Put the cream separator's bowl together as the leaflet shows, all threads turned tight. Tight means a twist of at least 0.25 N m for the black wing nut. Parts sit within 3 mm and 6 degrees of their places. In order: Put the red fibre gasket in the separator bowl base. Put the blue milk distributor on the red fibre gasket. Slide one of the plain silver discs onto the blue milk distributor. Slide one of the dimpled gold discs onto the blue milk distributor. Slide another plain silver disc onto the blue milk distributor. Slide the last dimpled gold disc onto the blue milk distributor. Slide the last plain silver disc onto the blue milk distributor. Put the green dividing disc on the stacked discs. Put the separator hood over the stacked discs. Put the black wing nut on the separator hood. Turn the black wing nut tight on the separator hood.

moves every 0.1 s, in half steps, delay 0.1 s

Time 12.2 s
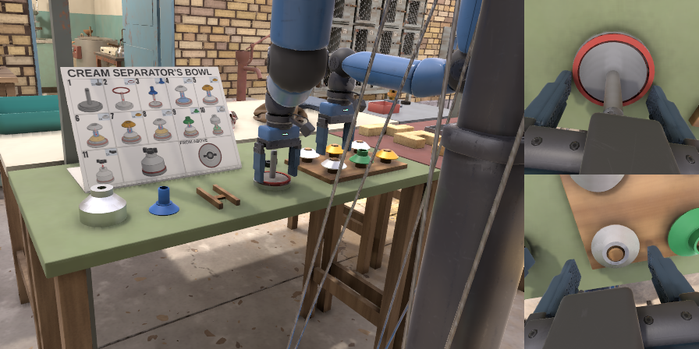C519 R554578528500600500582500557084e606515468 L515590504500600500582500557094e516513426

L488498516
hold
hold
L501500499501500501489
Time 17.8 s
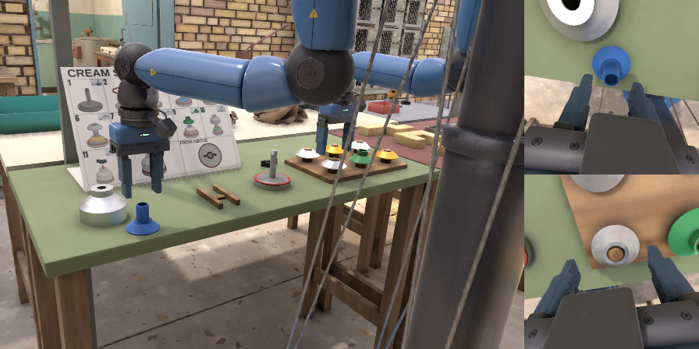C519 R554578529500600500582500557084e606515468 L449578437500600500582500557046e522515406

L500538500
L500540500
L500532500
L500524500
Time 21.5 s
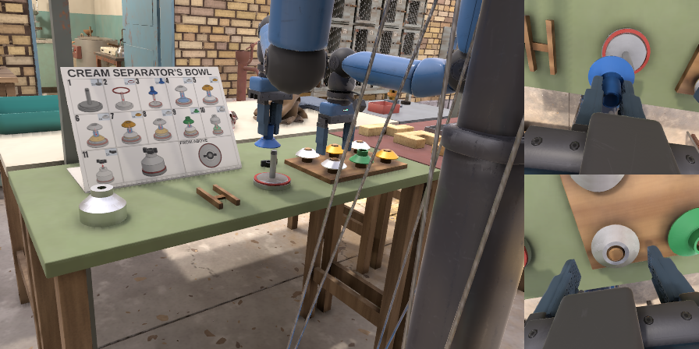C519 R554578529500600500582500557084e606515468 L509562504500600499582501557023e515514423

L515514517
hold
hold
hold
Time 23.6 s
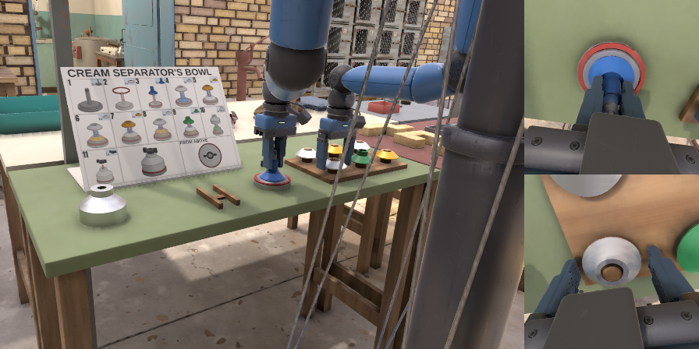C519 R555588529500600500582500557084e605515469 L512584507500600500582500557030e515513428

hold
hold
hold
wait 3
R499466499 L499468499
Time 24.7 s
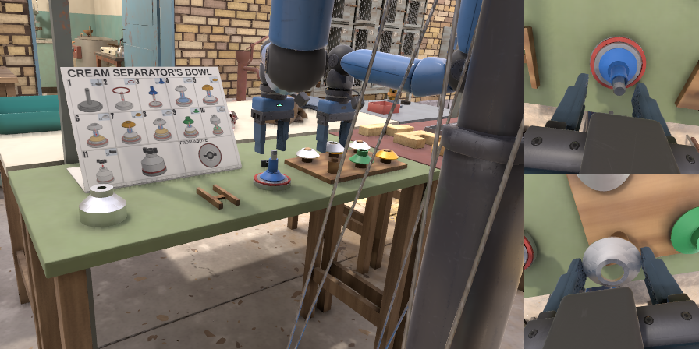C519 R551574527500600501582500557069e606515468 L509572505500600500582500557063e515513426

R411476455 L419494443
R405492452 L415504442
R405498452 L415504442
R407502450 L416504440
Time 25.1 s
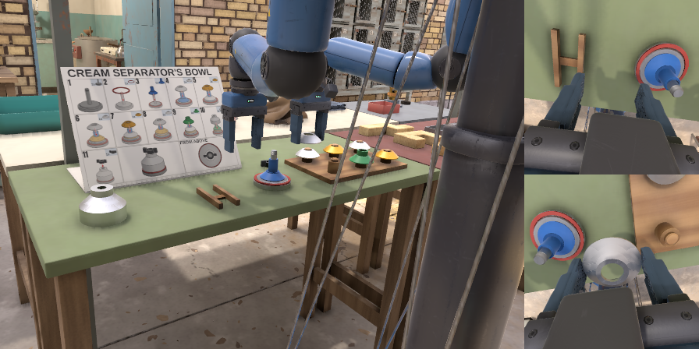C519 R531569517501600501582499557069e600515473 L491570492501600500582499557064e514514416

R411504452 L416506440
R431512462 L416504440
R455518477 L415504439
R480514489 L415506442
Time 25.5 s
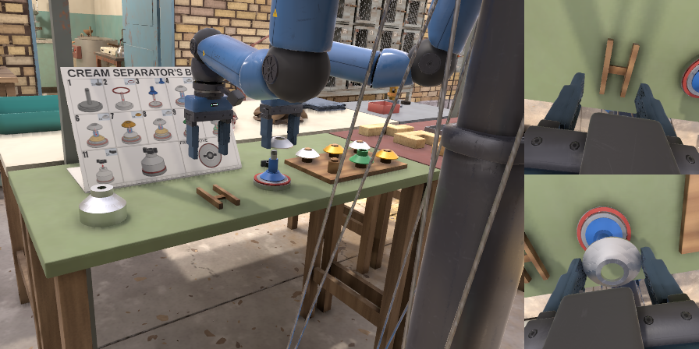C519 R514571507501600500582499557069e588513477 L472571478501600500582499557064e515515411

R494504497 L415506442
R500500500 L416504440
L416504440
L415504442
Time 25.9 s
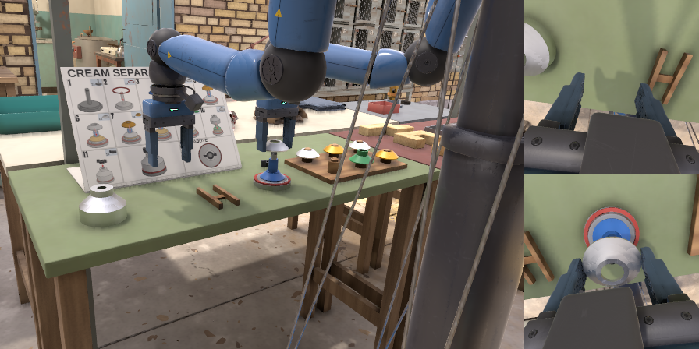C519 R513572507500600500582500557069e587513477 L454572465501600500582499557064e513515411

L413504440
L413506440
L418508444
L435510455
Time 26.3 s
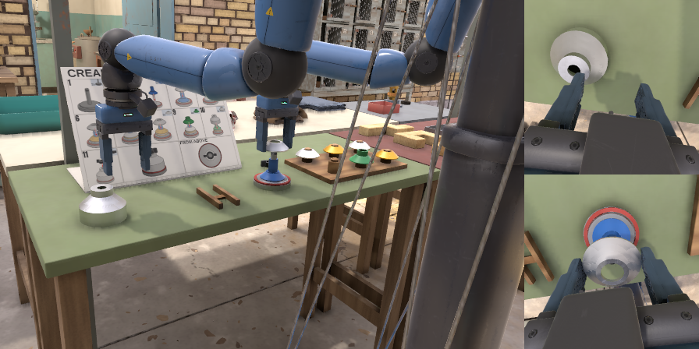C519 R513572507500600500582500557069e587513477 L435573452501600500582499557064e507514414

L455512469
L477508484
hold
L500500500
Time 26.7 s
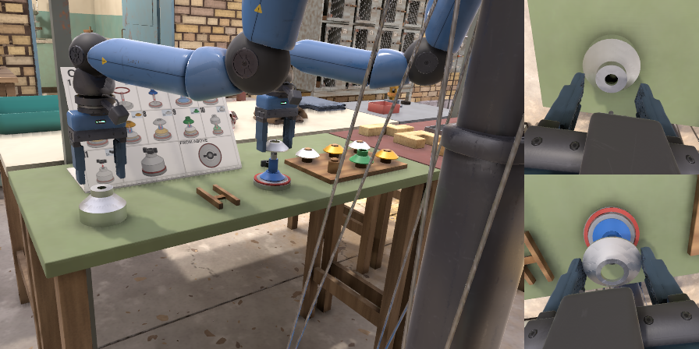C519 R513572507500600500582500557069e587513477 L427576446500600500582500557064e500513415

hold
R500504500
R499522501
R499540501
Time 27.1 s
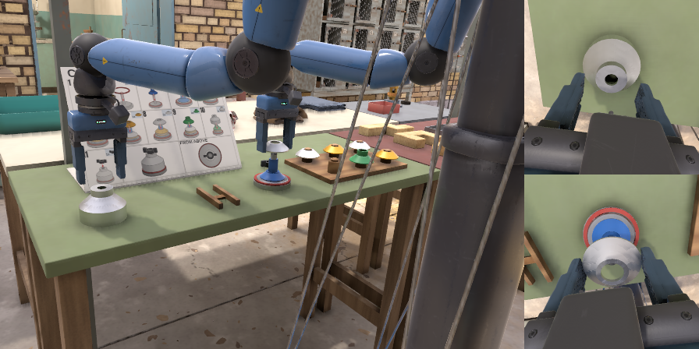C519 R513573507500600500582500557069e587513477 L427576446500600500582500557064e500513415

R499550501
R500552500
R503548500
R501540499
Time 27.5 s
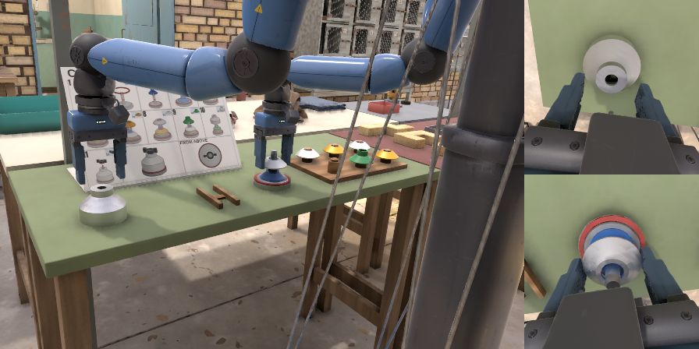C519 R512584507501600500582499557069e585512478 L427576446500600500582500557064e500513415

R500528500
R500518500500500500515
R500510500
hold
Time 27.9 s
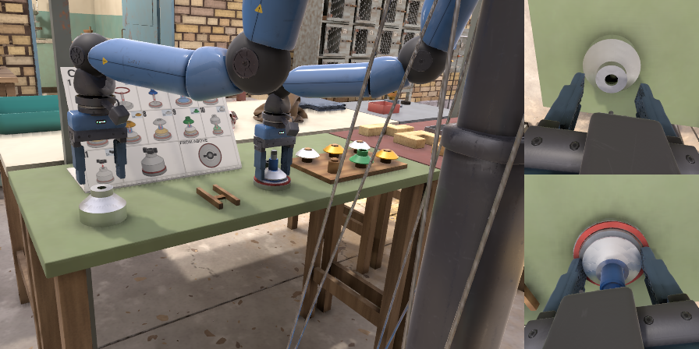C519 R513590507501600500582499557069e584512478 L427576446500600500582500557064e500513415

hold
hold
hold
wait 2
R500466500
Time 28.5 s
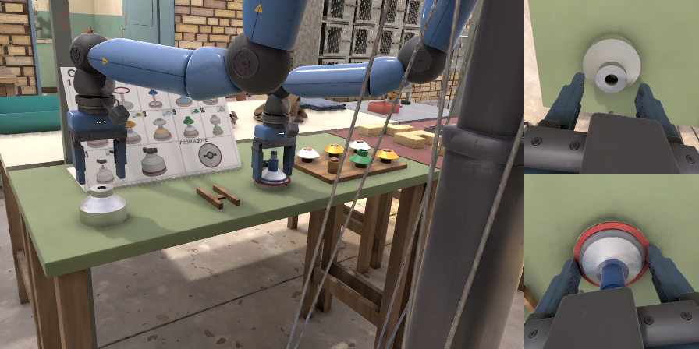C519 R513591507501600500582500557084e584512478 L427576446500600500582500557064e500513415

R501432501
R506414505
R515412517
R535440544
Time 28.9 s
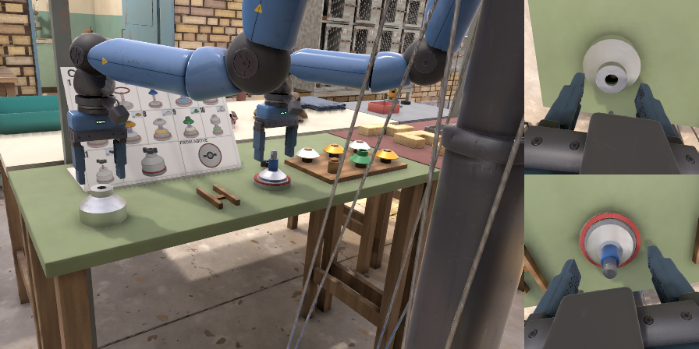C519 R513576508500600500582500557084e587513477 L427576446500600500582500557064e500513415

R556476569
R566500579
R567508580
R568508583
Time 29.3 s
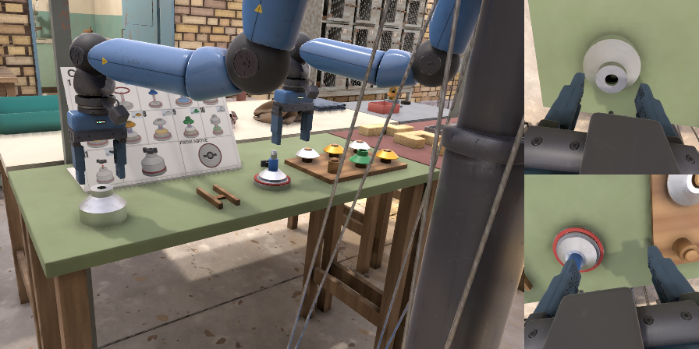C519 R525571523500600500582500557084e591513478 L427576446500600500582500557064e500513415

R568508583
R566510581
R566510581
R566508581
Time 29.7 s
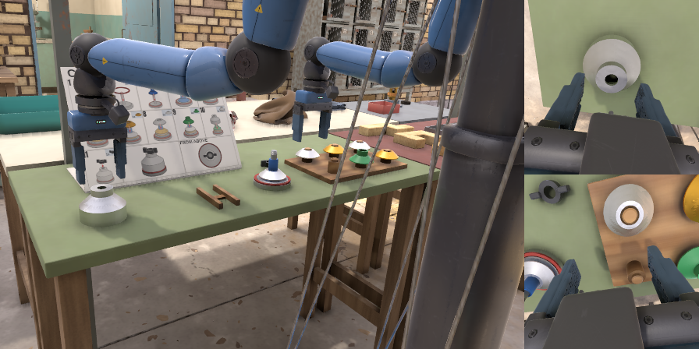C519 R540573541500600500582500557084e593513482 L427576446500600500582500557064e500513415

R566510581
R566510581
R563510579
R550514564
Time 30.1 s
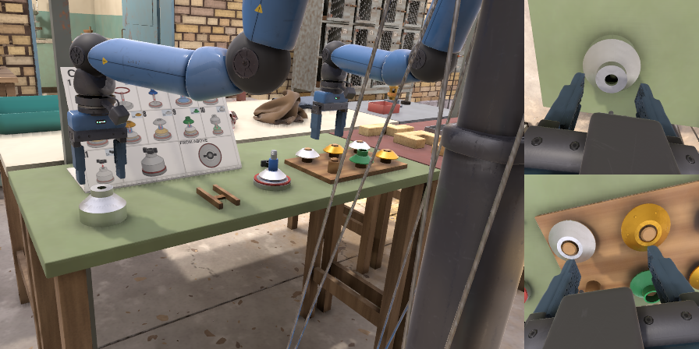C519 R555575559500600500582500557084e594512489 L427576446500600500582500557064e500513415

R535516541
R519510521
hold
hold
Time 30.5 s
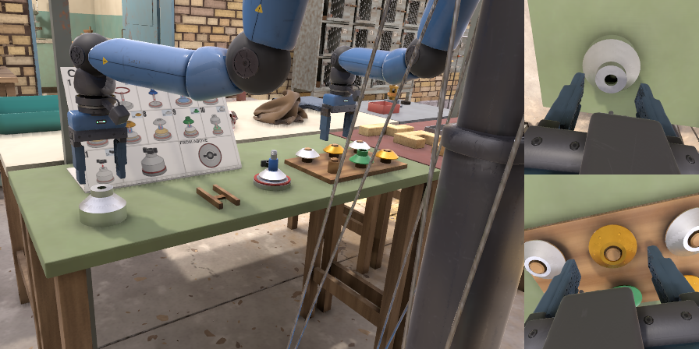C519 R561578567500600500582500557084e594511495 L427576446500600500582500557064e500513415

hold
R500520500
R501540501
R503540503
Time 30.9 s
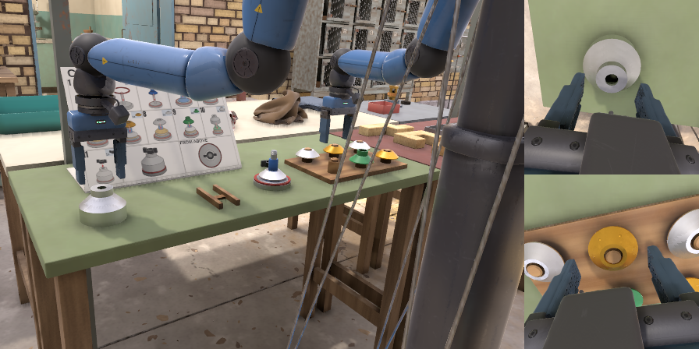C519 R561581567501600500582499557084e593510495 L427576446500600500582500557064e500513415

R503532500
R501522499
R500516500
R500508500
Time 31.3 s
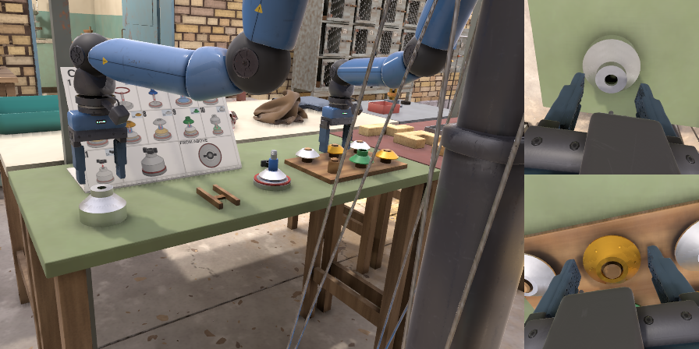C519 R562588568501600500582500557084e593510496 L427576446500600500582500557064e500513415

hold
hold
R500500500500500500480
hold
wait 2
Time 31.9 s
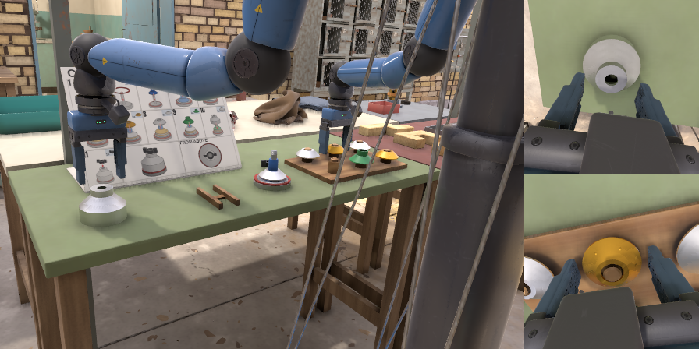C519 R562588568501600500582499557084e593510497 L427576446500600500582500557064e500513415

hold
hold
R500482497
R498452496
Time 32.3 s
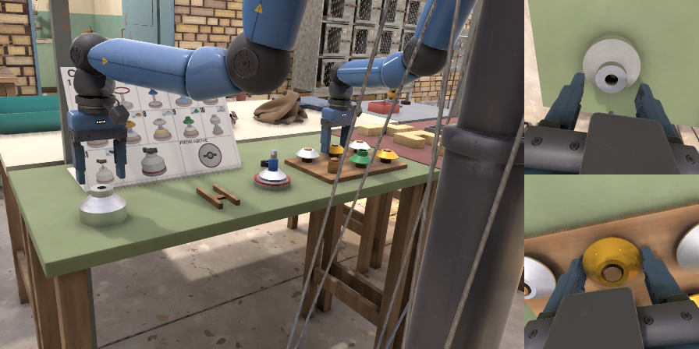C519 R561588568501600500582499557069e593510497 L427576446500600500582500557064e500513415

R490432488
R478422471
R462432453
R447460437
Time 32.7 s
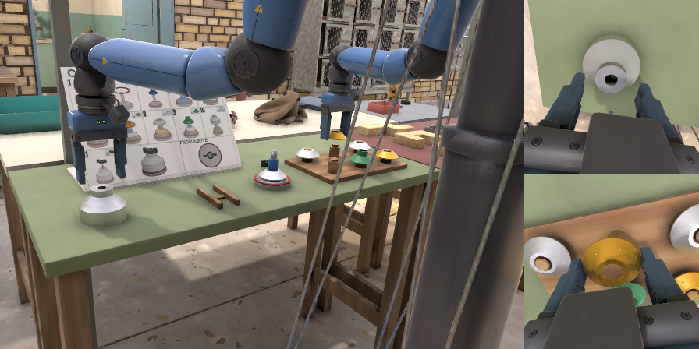C519 R559575564500600501582499557069e594511492 L427576446500600500582500557064e500513415

R438482425
R437494421499500501500
R437500421
R435500423
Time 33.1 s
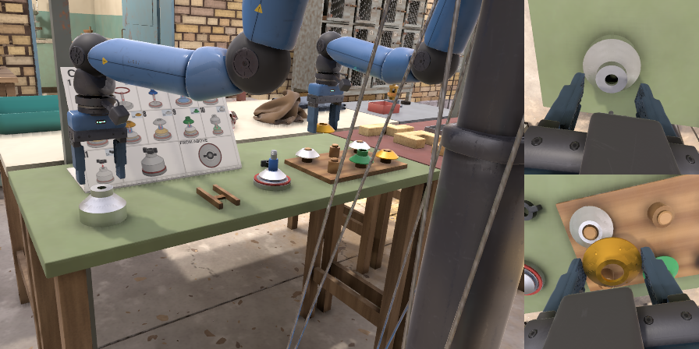C519 R546569549501600501582499557069e594513484 L427576446500600500582500557064e500513415

R435500420
R435500420
R435500423
R435500423
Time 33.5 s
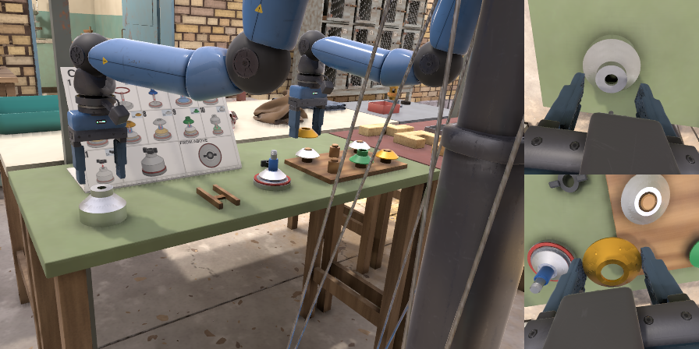C519 R532569531501600500582499557069e593514480 L427576446500600500582500557064e500513415

R435500423
R435502423
R444506434
R463516454
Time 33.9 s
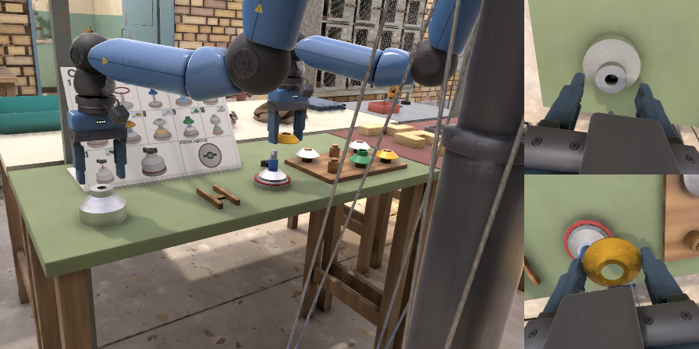C519 R518569513500600500582499557069e589513478 L427576446500600500582500557064e500513415

R481518477
R493508490
hold
R501500501
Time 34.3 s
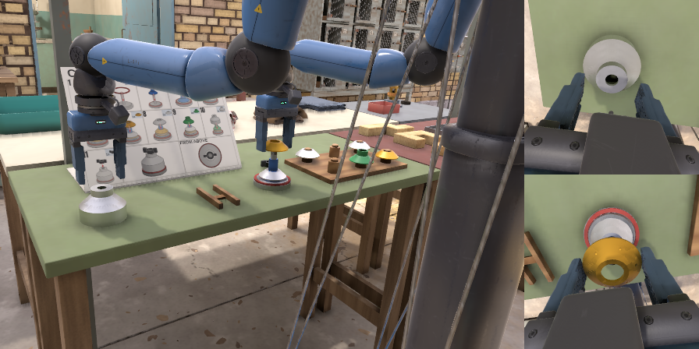C519 R512572507500600500582500557069e587513477 L427576446500600500582500557064e500513415

hold
R500510500
R499530501
R499546501
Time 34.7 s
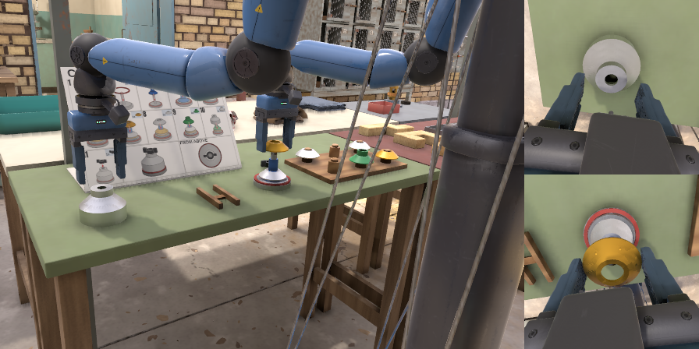C519 R513573507500600500582500557069e587513477 L427576446500600500582500557064e500513415

R501552501
R501548501
R500542500
R500532500
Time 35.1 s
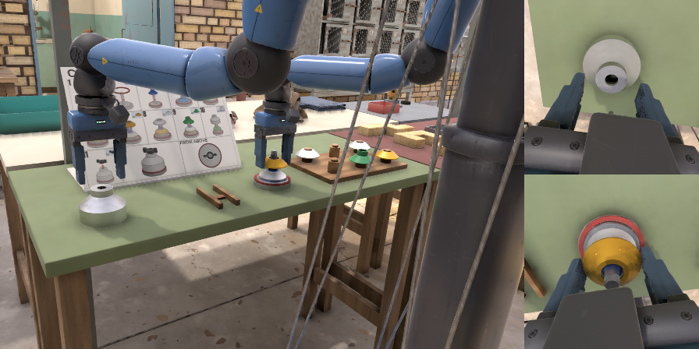C519 R512584507500600500582500557069e585512478 L427576446500600500582500557064e500513415

R500522500
R500512500500500500515
R500504500
hold
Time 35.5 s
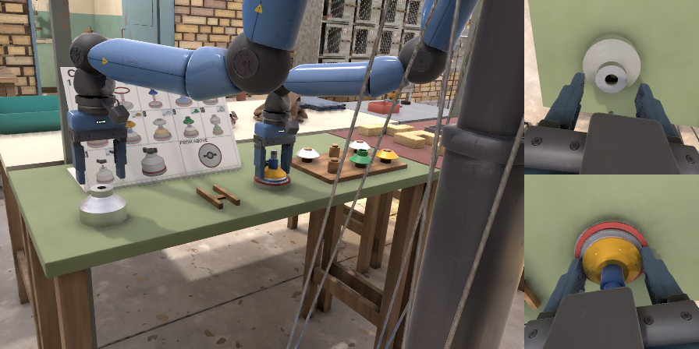C519 R512589507500600500582500557069e584512478 L427576446500600500582500557064e500513415

hold
hold
hold
hold
